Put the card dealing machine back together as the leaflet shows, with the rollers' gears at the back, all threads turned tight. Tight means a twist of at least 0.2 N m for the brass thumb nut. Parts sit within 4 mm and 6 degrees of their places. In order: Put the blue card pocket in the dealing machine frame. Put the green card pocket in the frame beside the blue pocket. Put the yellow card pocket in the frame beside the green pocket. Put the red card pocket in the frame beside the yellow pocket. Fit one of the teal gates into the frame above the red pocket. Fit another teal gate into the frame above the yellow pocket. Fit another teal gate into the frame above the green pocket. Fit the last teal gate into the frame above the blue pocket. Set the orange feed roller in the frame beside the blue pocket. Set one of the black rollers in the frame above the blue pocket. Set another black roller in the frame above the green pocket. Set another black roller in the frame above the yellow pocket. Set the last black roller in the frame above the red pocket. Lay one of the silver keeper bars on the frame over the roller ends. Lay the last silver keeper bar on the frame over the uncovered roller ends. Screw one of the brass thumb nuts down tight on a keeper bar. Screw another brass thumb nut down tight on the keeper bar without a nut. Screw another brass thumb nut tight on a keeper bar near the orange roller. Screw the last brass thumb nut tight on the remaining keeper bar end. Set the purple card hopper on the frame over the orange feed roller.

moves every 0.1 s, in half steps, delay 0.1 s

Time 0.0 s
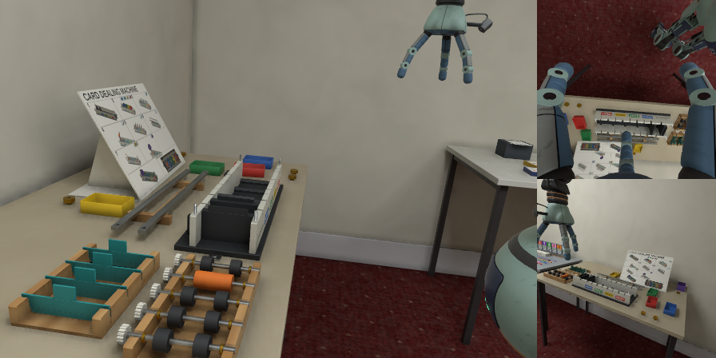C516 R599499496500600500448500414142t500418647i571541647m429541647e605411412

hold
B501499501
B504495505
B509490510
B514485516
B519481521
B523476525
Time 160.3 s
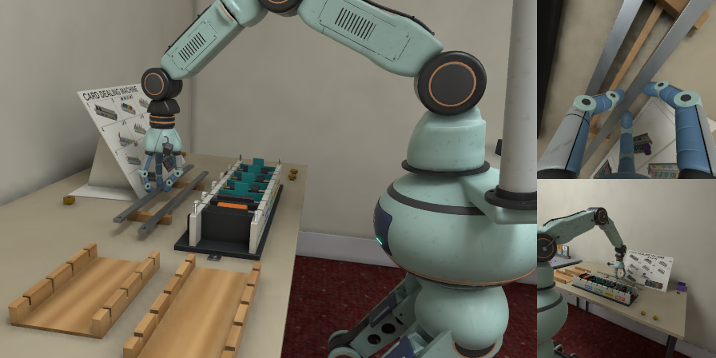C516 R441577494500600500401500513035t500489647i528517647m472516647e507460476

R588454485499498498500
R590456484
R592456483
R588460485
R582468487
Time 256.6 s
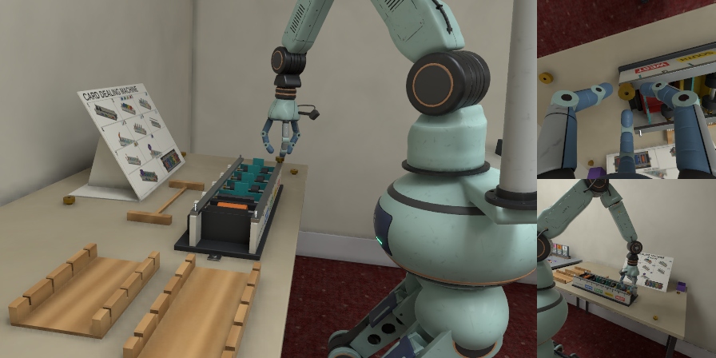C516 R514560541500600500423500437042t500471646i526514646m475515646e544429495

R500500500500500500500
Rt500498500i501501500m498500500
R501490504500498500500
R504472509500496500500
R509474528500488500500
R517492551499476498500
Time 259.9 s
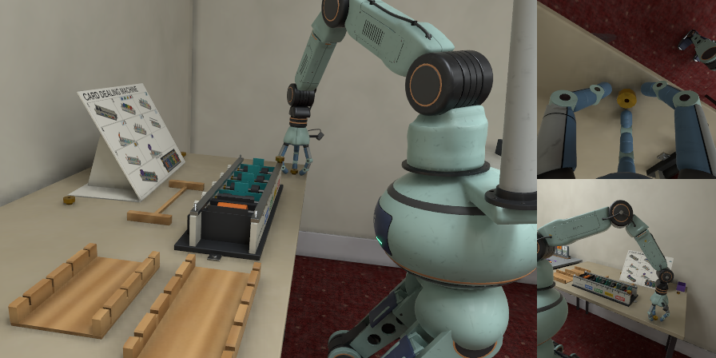C516 R528586587501600500488500401044t500470647i526515646m474515646e548461529

Rt500503499i496498499m504498499
Rt500511495i486492493m514492493
Rt500515493i481489489m519489490
Rt500519491i477487486m523487486
Rt500520490i475485484m524486485
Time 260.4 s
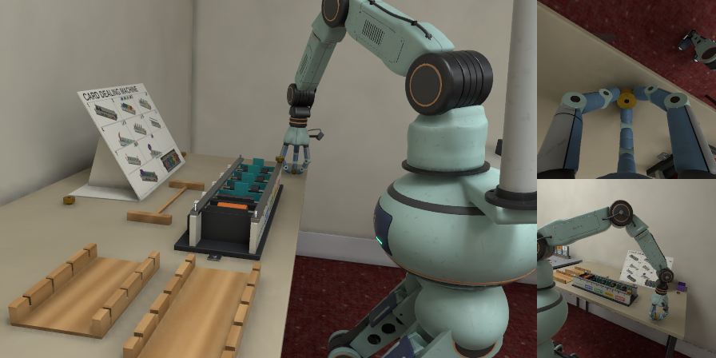C516 R528586587501600500488500401020t500482645i516509645m485509645e548461529

Rt500519490i475486484m523487485
Rt500518491i476486485m522488486
Rt500517491i477487486m521489487
R499496498t500516492i478487487m520490488
R498482497i479487487
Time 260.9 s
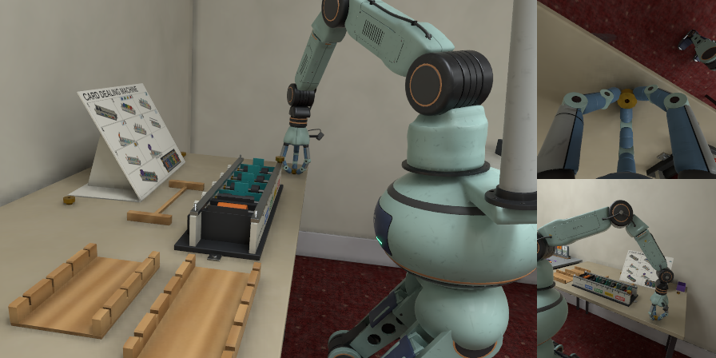C516 R528586587501600500488500401019t500483645i516509645m485508645e548461529

R493466493500498500500t500515493i478487487m520490489
R480454480500494500500m519490489
R461448463500492500500
R448452450500488500500i480489488
R438456443500486500500t500515493i480489489m518491490
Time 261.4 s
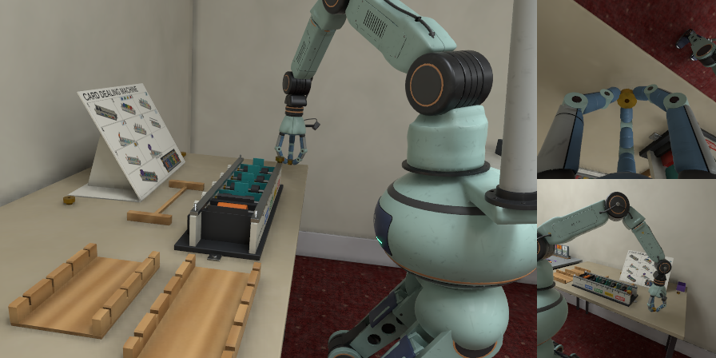C516 R522575581500600500493500400020t500482645i516509645m485508645e547453524

R435462438500484500500t500514493i481489489
R430466434499484498500
R429468432499484498500t500513494m517492491
R429468432500482500500i482490490
R429466432500482500500m516492491
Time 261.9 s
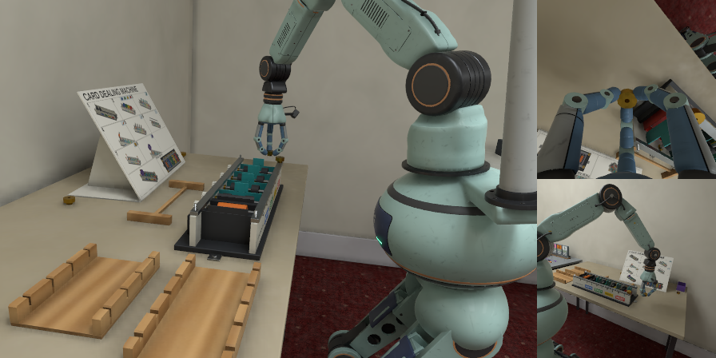C516 R504565564501600501508501400020t500482645i516509646m485509645e539444511

R431466435500484500500
R432472437499484498500
R437480441499486498500
R452496457500490500500t500512494m516493492
R473508477500494500500
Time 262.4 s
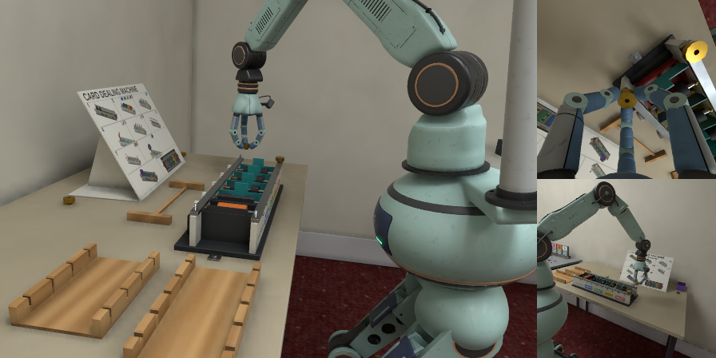C516 R488558548502600502521501402020t500482645i516509646m485509645e533440499

R489508491
R498504497498498501500
hold
hold
hold
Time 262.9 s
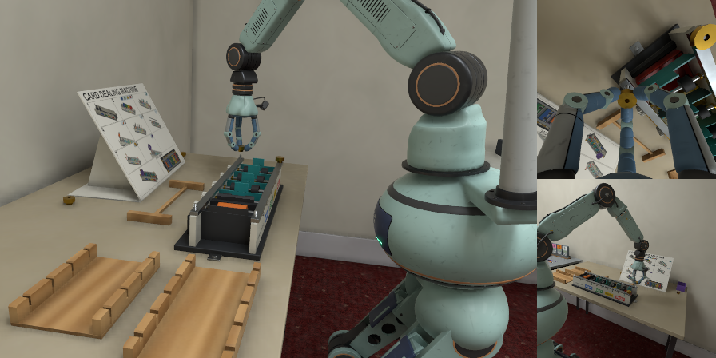C516 R484560545502600501525501403020t500482645i516509646m485509645e531441498

hold
R501504502
R501508502
R498508501502500499500
R498508501
R500510500
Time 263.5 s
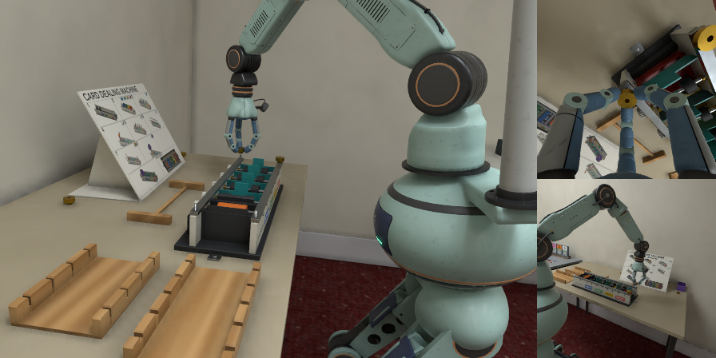C516 R484561545502600502524501403020t500482645i516509646m485509645e531441498

R503510501
R500510500
R500510500
R500508500
R500508500
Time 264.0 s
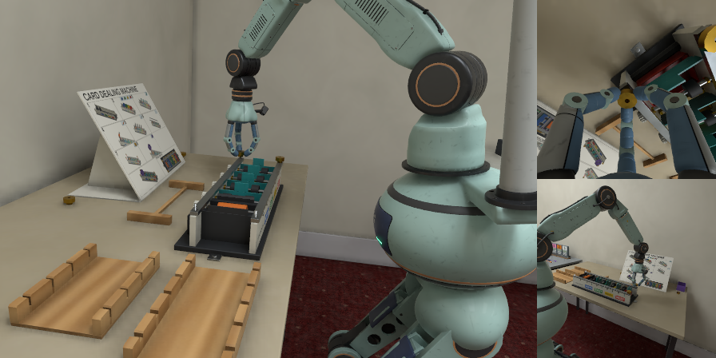C516 R484564545502600502525501403020t500483645i516509646m485509645e530443499

hold
hold
R501502502499506503500
R501502502496514505500
R502502499498530504500
